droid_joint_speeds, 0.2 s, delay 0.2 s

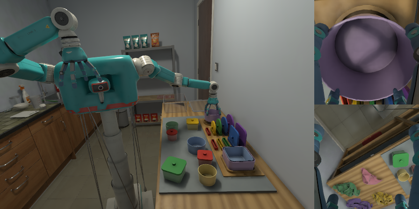R joints 102 24 -51 91 105 -112 3, 354 0 1386, 0 0 -100, 0 100 0, 126, tips 0 -73 123, 72 0 123, 0 72 123, -72 0 123. L joints -41 47 52 54 63 -79 -136, -100 789 957, 0 0 -100, -48 88 0, 121, tips 0 67 124, 67 0 124, 0 -67 124, -66 0 124. Torso joints 663. Base. Camera 1001 215 1485, -93 11 -34, 15 99 -9

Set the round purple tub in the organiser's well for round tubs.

[0.00, 0.00, 0.00, 0.00, 0.00, 0.00, 0.00, 0.00, 0.000, 0.000, 0.000, 0.000, 0.000, 0.000, 0.000, 0.000, 0.000, 0.000, 0.000, 0.000, 0.11, -0.01, -0.06, -0.18, -0.04, 0.11, -0.08, 0.16, 0.000, 0.000, 0.000, 0.000, 0.000, 0.000, 0.000, 0.000, 0.000, 0.000, 0.000, 0.000, 0.000, 0.000, 0.000, 0.00]
